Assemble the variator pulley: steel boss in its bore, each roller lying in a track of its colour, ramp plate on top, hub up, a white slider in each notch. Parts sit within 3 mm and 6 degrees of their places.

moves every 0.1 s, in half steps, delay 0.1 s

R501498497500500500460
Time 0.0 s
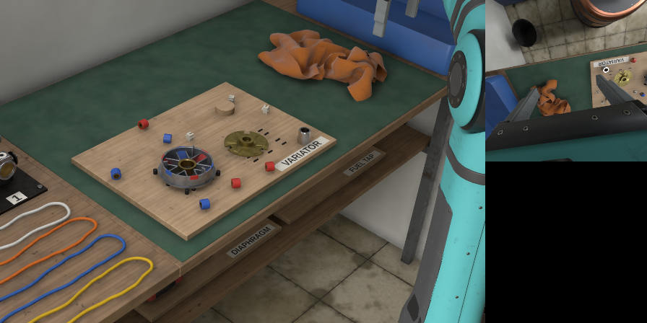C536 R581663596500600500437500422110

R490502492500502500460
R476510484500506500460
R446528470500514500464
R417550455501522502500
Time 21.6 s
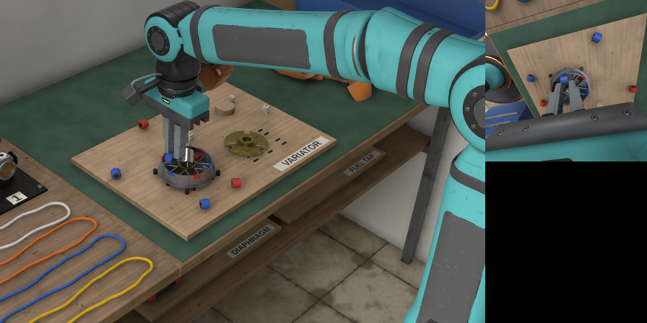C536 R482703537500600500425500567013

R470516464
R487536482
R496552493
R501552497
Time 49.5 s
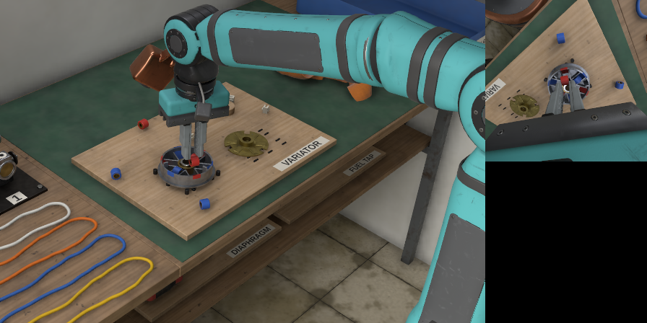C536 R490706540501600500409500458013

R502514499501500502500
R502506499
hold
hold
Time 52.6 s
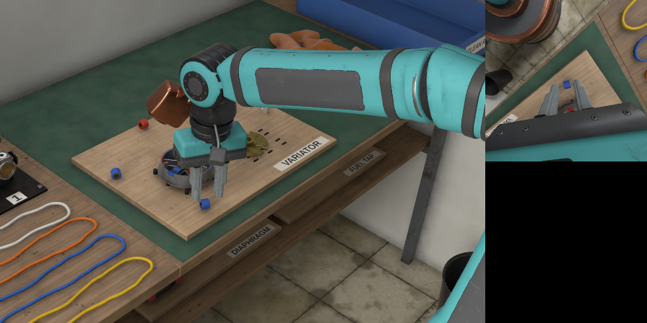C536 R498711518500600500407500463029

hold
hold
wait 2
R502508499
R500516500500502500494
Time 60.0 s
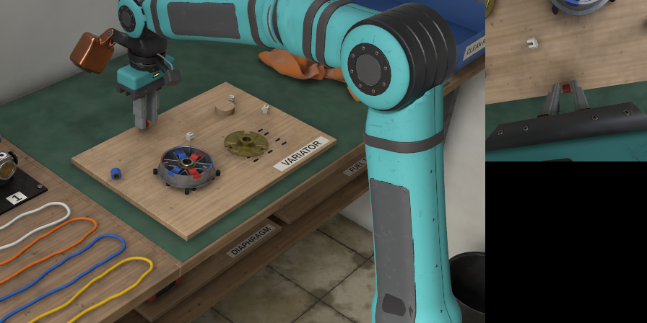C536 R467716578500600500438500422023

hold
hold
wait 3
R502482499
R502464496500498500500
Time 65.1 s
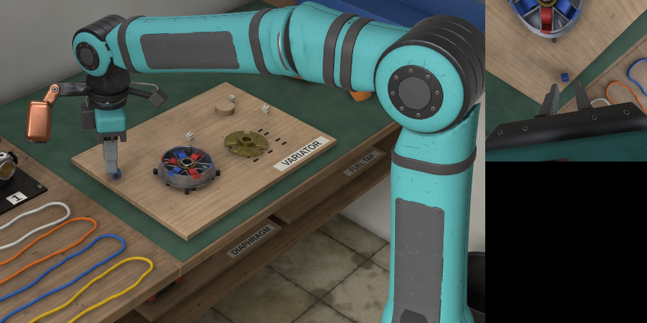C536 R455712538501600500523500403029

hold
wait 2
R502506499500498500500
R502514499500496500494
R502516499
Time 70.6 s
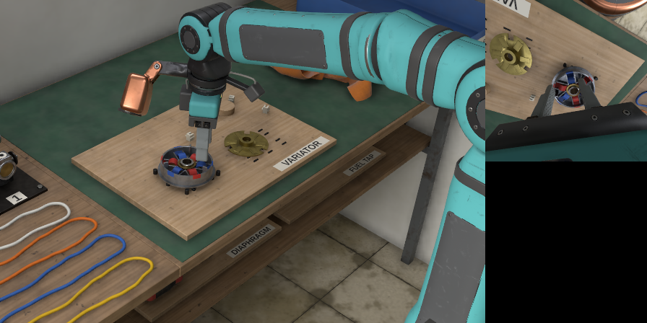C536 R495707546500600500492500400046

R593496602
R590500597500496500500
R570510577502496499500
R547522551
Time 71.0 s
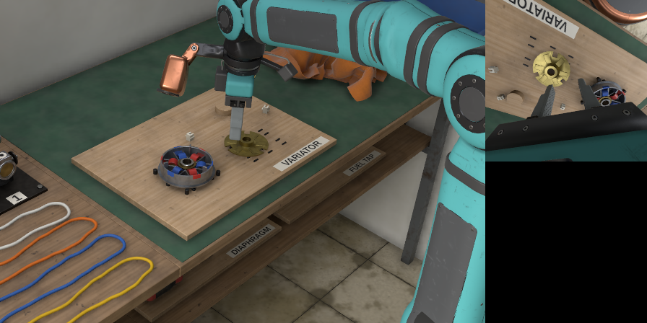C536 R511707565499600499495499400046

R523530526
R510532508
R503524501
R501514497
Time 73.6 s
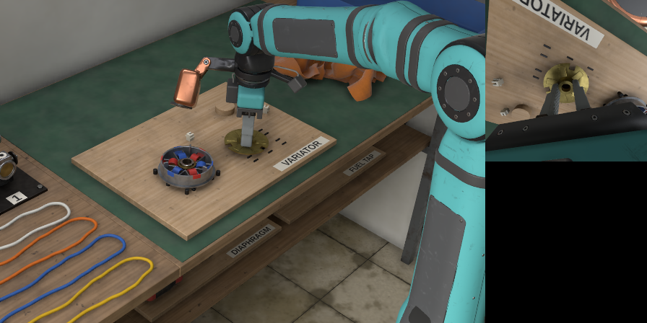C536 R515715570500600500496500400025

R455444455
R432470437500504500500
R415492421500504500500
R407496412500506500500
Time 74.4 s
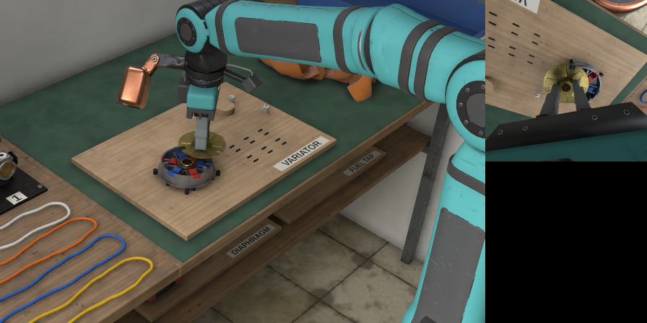C536 R493706549501600501492501400025

R482512483
R493510493
hold
hold
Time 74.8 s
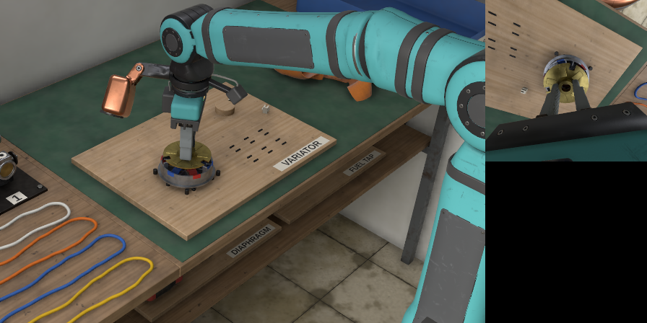C536 R488708544500600500490500400025

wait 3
R502500499
R502502499500498500500
R501506497
R501508497
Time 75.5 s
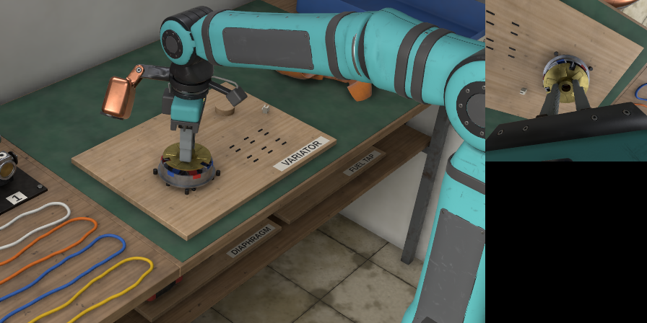C536 R488709544500600500491500400025

R502508499
R502508499
R502506499
hold
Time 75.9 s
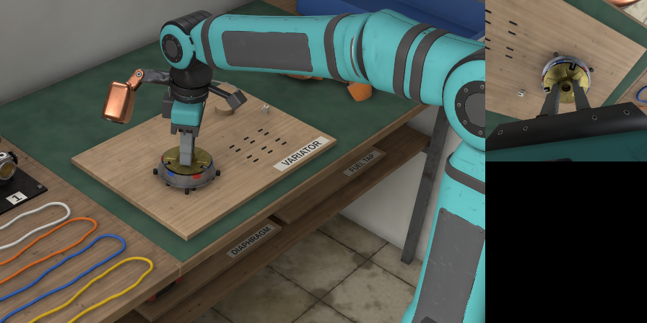C536 R488710544500600500491500400025

hold
R502498499
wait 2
R502498499500500500511
hold
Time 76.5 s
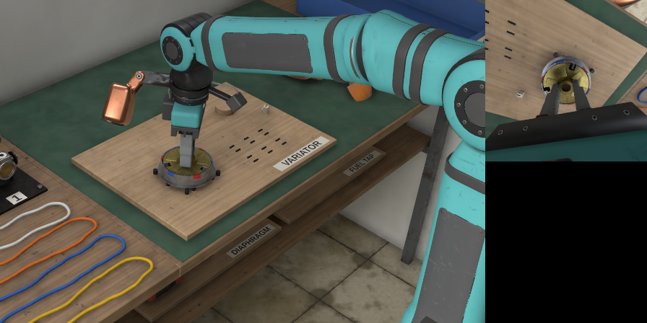C536 R488711544500600500491500400025

hold
hold
R501490497
R501476497
R503468508500500500479
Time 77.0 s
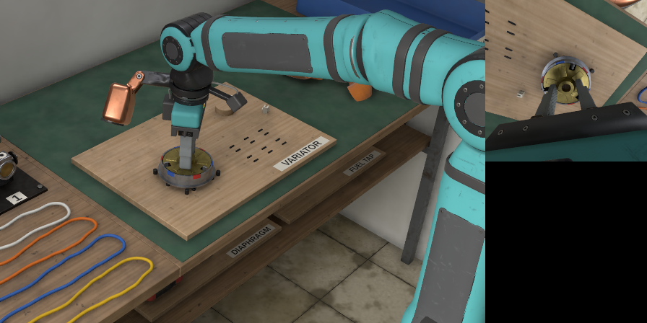C536 R488711544500600500491500400036

R508474523
R518486550500502500500
R528494577500504500500
R536496605500506500500
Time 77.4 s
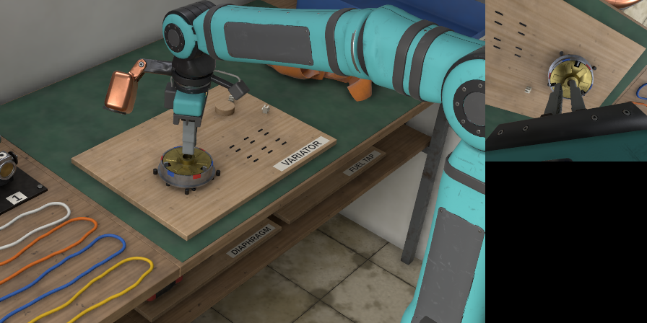C536 R489707548500600500491500400015

R543498624500508500500
R545498635502508499500
R548498640502508499500
R548498640502508499500
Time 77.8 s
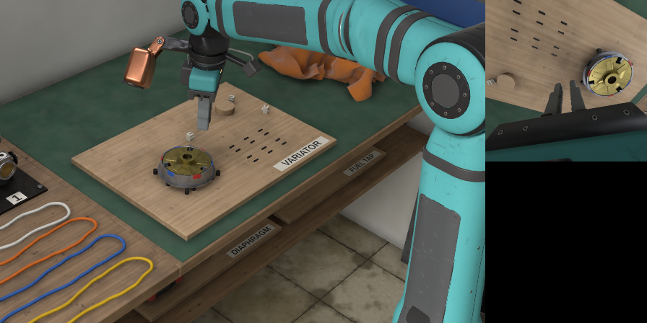C536 R495707569499600500487499401015

R548498640502508499500
R545504630502508499500
R541516616502508499500
R532526591
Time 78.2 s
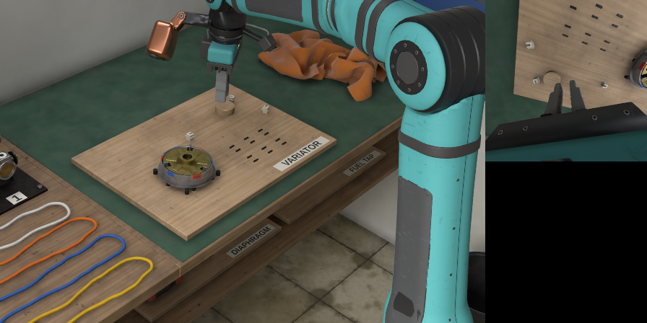C536 R503707595499600500482500402015

R523532563502504499500
R512526535
R506516513
R501508502
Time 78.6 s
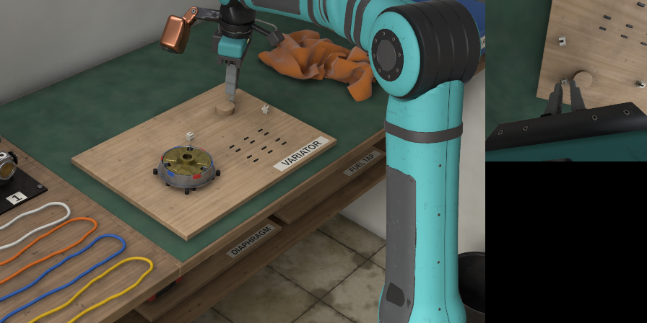C536 R508712608500600500479500402015

hold
hold
hold
hold
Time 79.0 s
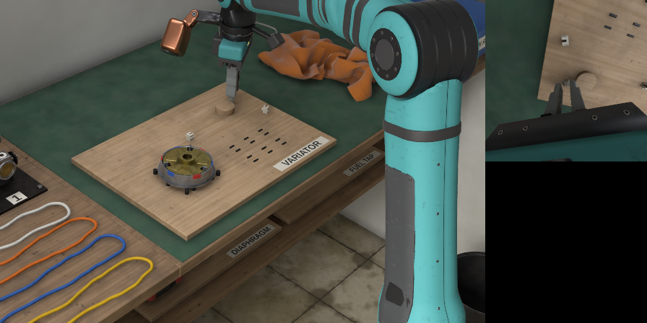C536 R508714609500600500479500402015

hold
hold
hold
R498496497
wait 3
R501506497
R501514497
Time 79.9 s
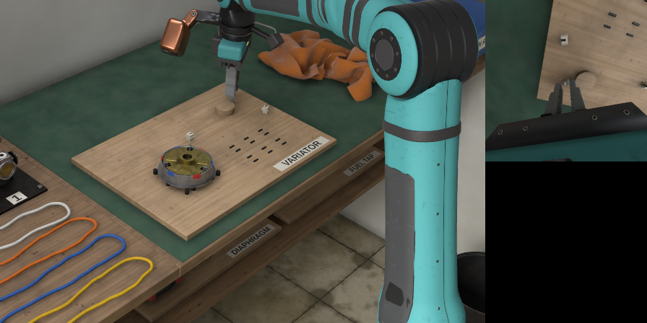C536 R507713609500600500479500402015

R501516497
R501510497
R501504497
R501500497500500500485
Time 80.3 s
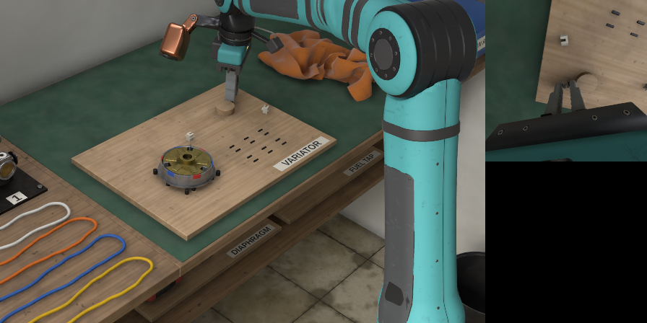C536 R508716609500600500479500402015

hold
hold
hold
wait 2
R499482498
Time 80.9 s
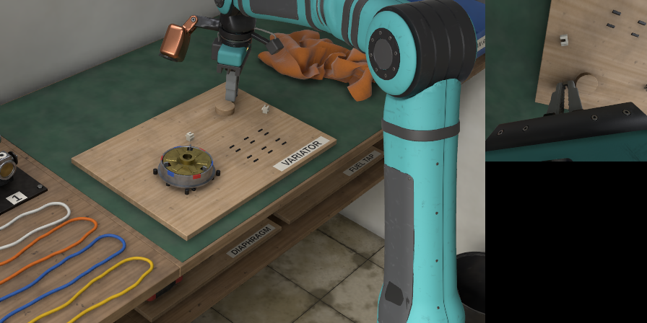C536 R508717609500600500479500402009

R498464494500498500500
R494440483500496500500
R488428465500492500500
R474440441500484500500
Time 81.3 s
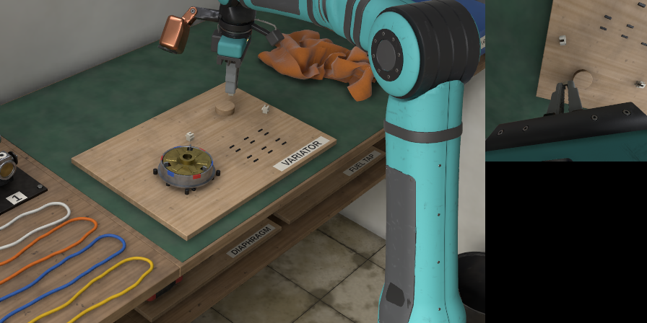C536 R507711608500600500480500402009

R464464416500478500500
R454488394500472500500
R451496382500468500500
R449498374500466500500
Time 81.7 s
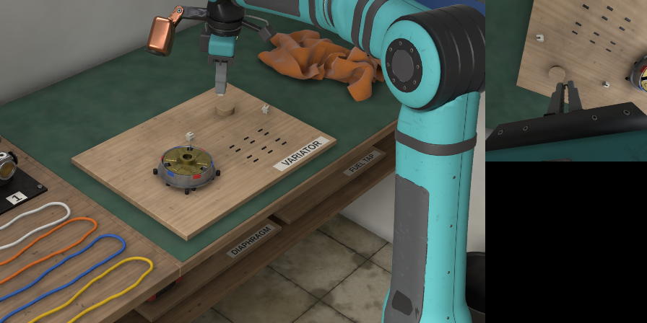C536 R500704592500600500495500400009

R446496373498466501500
R446496373498468501500
R447498375498466501500
R447498375498466501500
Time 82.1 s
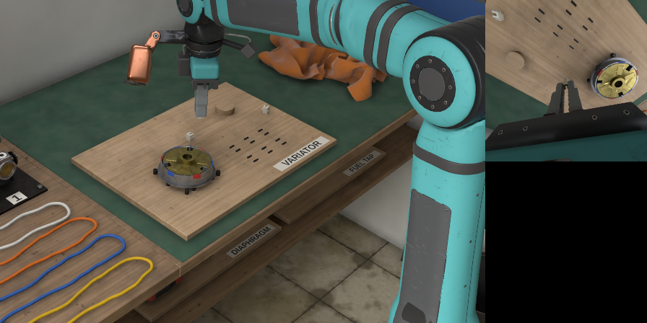C536 R491704569500600500516500401009

R448498377498466501500
R452498386498470501500
R460500403498474501500
R469506429498482501500
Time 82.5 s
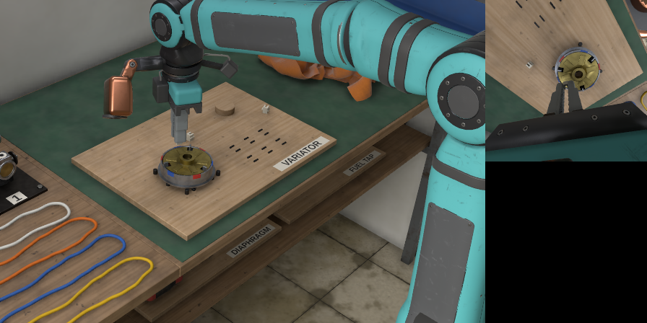C536 R483704548500600500536500407009

R481514455498488501500
R491516478
R496512490
hold
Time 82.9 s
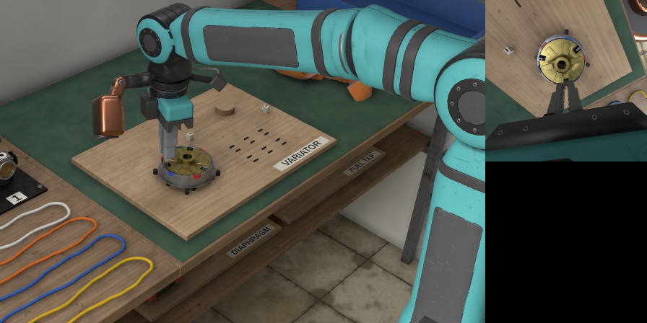C536 R479706540500600500542500409009

hold
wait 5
R503498501
hold
hold
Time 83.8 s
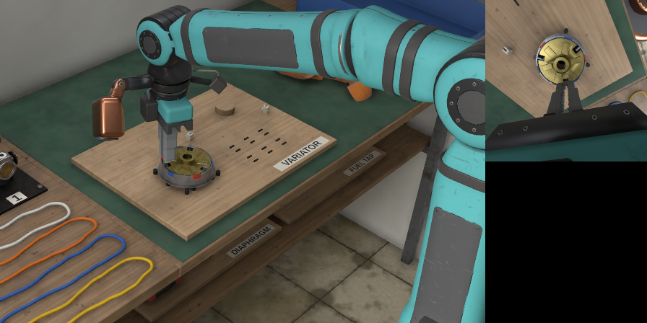C536 R479707540500600500542500409009

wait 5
R502500499
R503502498
R503504498
R502506499
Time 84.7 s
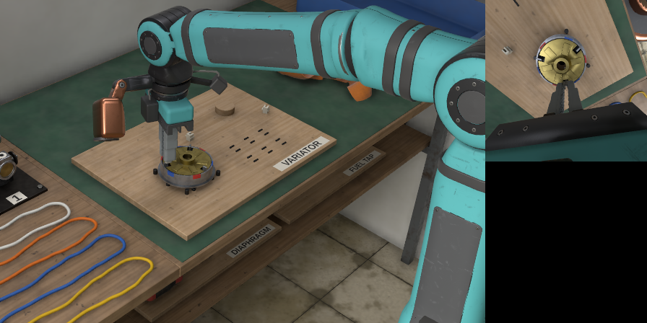C536 R480708540500600500542500409009

R502506499
R502508499
R502508499
R502506499
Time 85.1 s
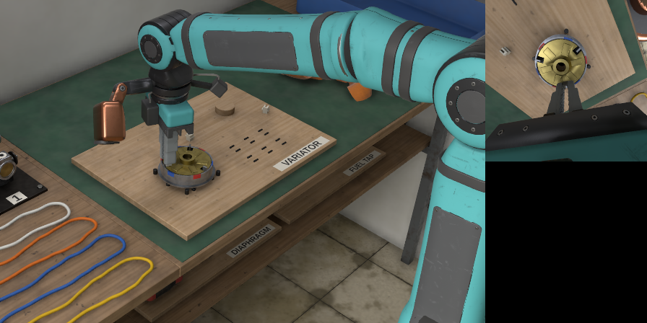C536 R480709540500600500542500409009

R502506499
R502504499
hold
hold
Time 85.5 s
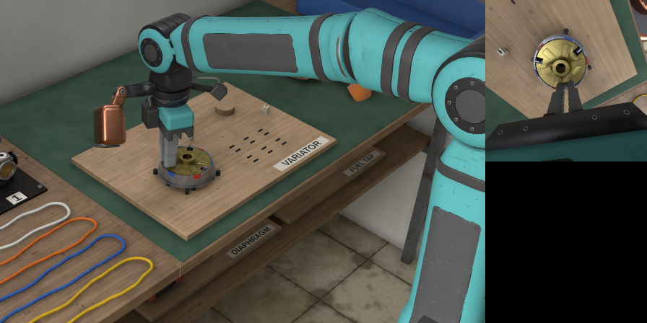C536 R480711540500600500542500409009

hold
R502498499500498500510
R502498499500498500507
hold
hold
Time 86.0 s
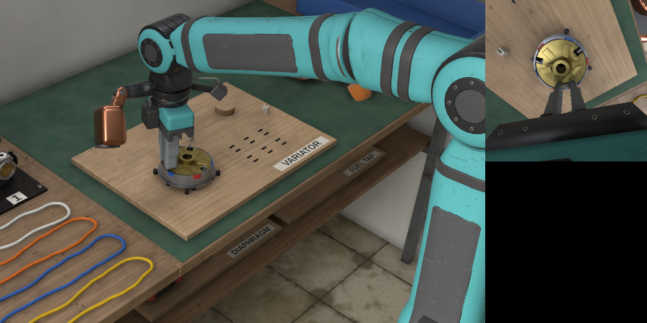C536 R480711540500600500543500410016

R500494500
R500482500
R501470502501500502510
R508472516501494502500
R514484541500484500500
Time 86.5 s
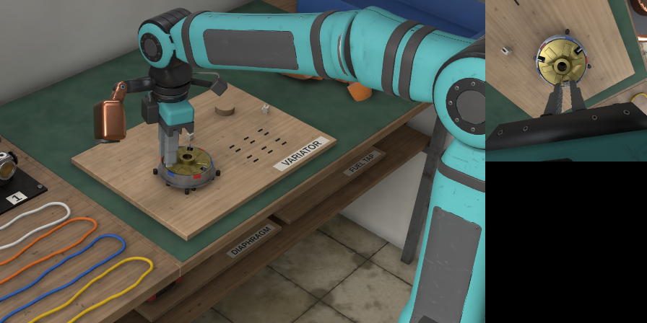C536 R480708541500600500543500410016

R523496578500470500500
R532500610500458500500
R538498623500452500500
R537500619502454499500
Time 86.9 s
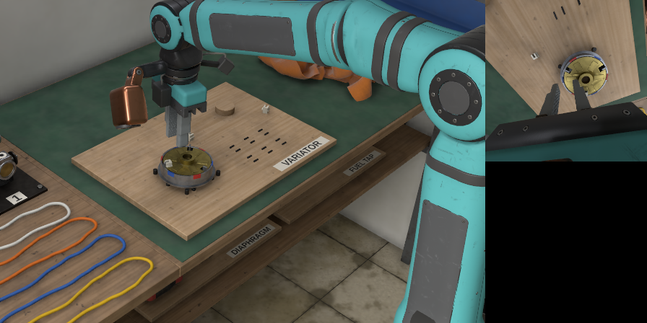C536 R484707556499600499560500420026

R529508591502466499500
R520518561502478499500
R509528530502488499500
R505530511
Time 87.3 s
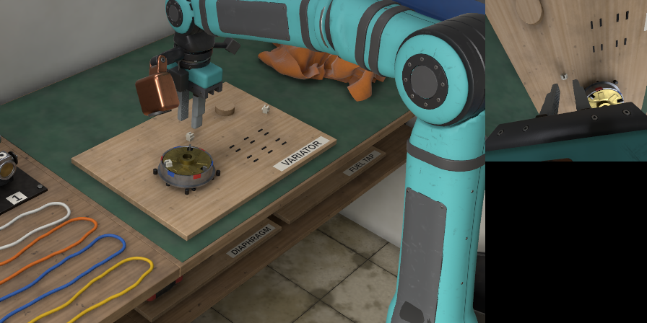C536 R488709571500600499575500434026

R500522500
R501514497
hold
hold
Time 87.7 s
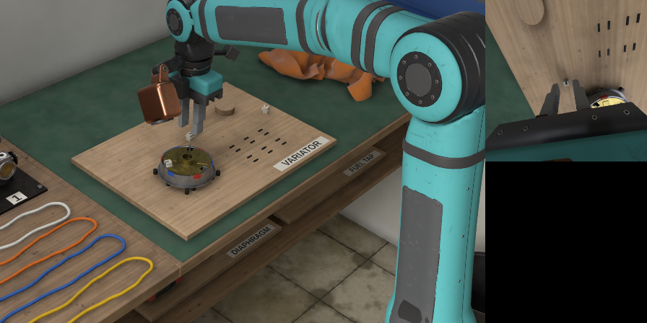C536 R488713572500600500576500435026

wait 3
R501506497500502500500
R500516496500502500493
R500518496
R501512497
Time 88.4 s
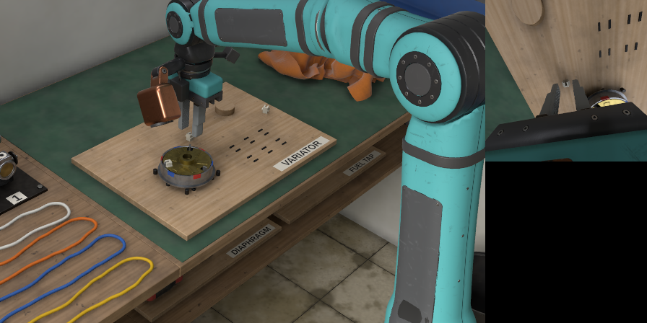C536 R488715572500600500575500434019

hold
hold
R500498500500500500481
hold
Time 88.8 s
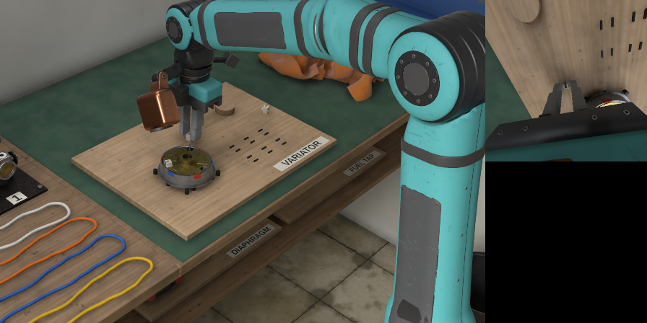C536 R488717572500600500575500434019

hold
R501498497
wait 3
R502482499
R501464497
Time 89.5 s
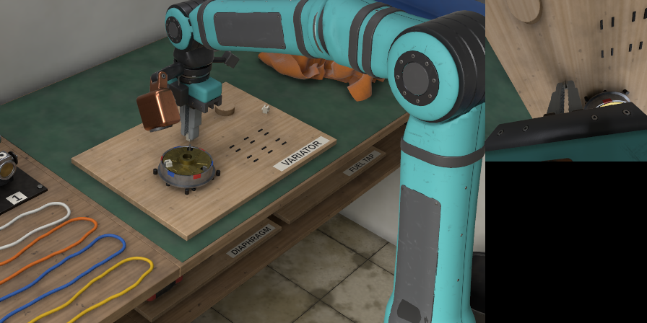C536 R488717572500600500575500434009

R501438487500490500500
R502428473500476500500
R502442451500454500500
R500466433500436500500
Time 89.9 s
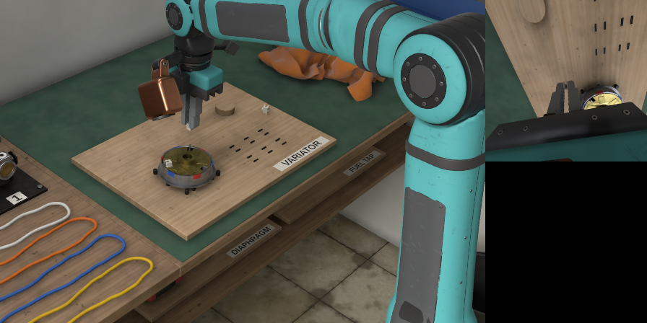C536 R488708570500600500579500439009

R501488426500428500500
R502496428500430500500
R502506444500446500500
R501514461500464500500
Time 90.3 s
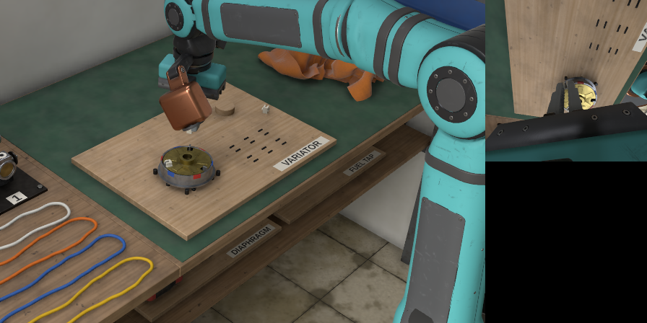C536 R488704558500600500597500476009

R500516481498482501500
R502512492
R502504499
hold
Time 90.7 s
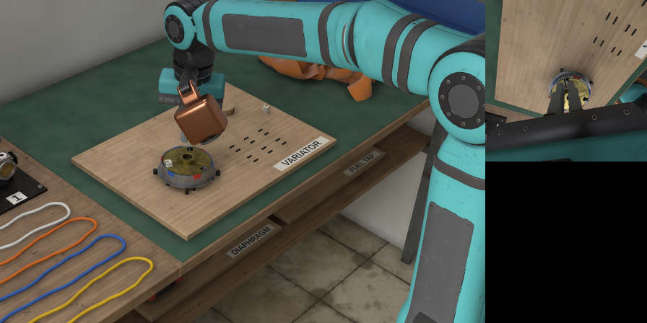C536 R489707553500600500600500492009

hold
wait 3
R502500499
R502502499
R501504497
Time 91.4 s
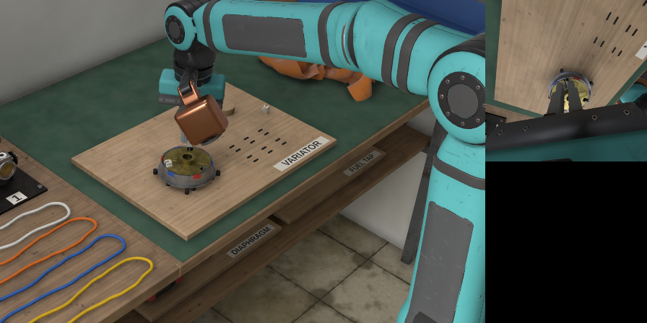C536 R489707554499600499600500492009

R501504497
R501506497
R502508499
R502508499
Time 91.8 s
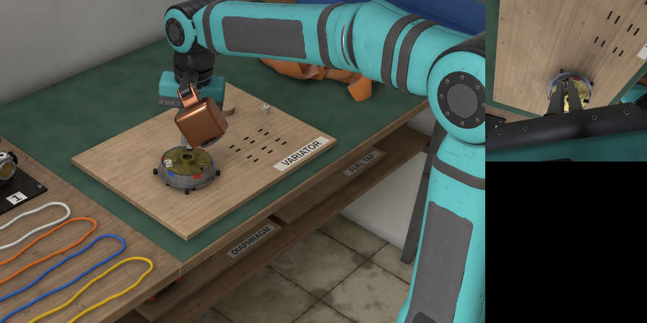C536 R489708553499600500600500492009

R502508499
R502506499
R502504499
hold
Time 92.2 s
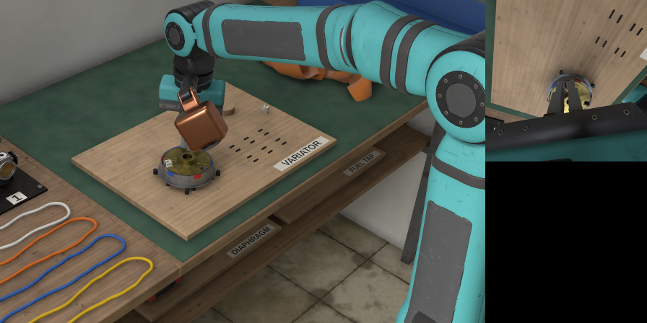C536 R489710554499600500600500492009

hold
hold
R501498497502500499510
R501498497502500499507
hold
